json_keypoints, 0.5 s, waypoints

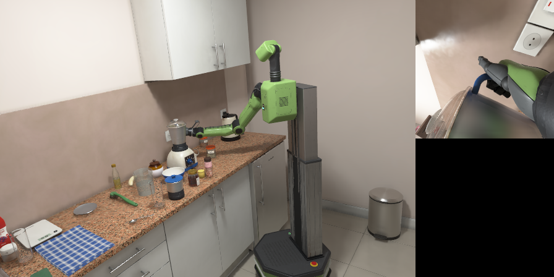R 701 -402 1174, 80 50 34, 55 -83 -8, 0, tips 65 95 79, 22 39 62, 5 41 57, -12 44 54. Base. Camera 775 1757 1703, -15 -95 -29, -98 19 -11
{"arm": {"points": [604.7, -461.8, 1133.8, 695.2, -393.8, 1175.0, 706.2, -410.4, 1173.5], "thumb": [65.5, 95.3, 78.6], "index": [22.1, 39.5, 62.1], "middle": [4.6, 40.8, 56.6], "ring": [-12.3, 44.0, 53.6]}, "base": [0.0, 0.0, 0.000]}

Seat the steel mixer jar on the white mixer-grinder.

{"arm": {"points": [603.4, -459.9, 1135.3, 694.2, -392.3, 1176.4, 705.2, -408.9, 1174.6], "thumb": [64.6, 95.9, 79.6], "index": [23.2, 42.7, 56.4], "middle": [4.8, 44.6, 53.6], "ring": [-12.3, 46.3, 50.1]}, "base": [-0.1, 0.0, 0.000]}
